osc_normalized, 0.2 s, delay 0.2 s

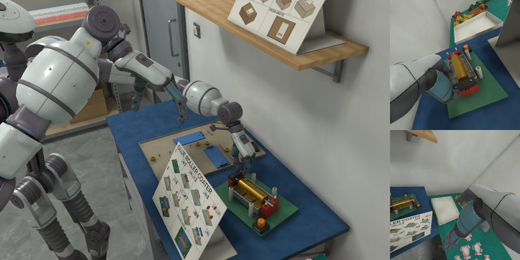R 637 -106 645, 0 0 -100, 100 0 0, 119, tips 21 -14 152, 30 130 154, 6 130 155. L 743 341 108, -7 -6 -100, -88 47 4, 6, tips 22 -40 153, 23 -78 155, 9 -56 78. Base. Camera 1058 -808 1118, -34 76 -56, 92 38 -6

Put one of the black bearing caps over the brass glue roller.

[0.000, 0.000, 0.000, 0.000, 0.000, 0.000, -1.00, 0.000, 0.000, 0.000, 0.000, 0.000, 0.000, 0.000, 0.000, 0.000, 0.001, 0.001, -0.029, 0.000, 0.000, 0.000, 1.00, 0.000, 0.000, 0.000, 0.000, 0.000, 0.000, 0.000, 0.000, 0.000, 0.000, 0.000, 0.000]
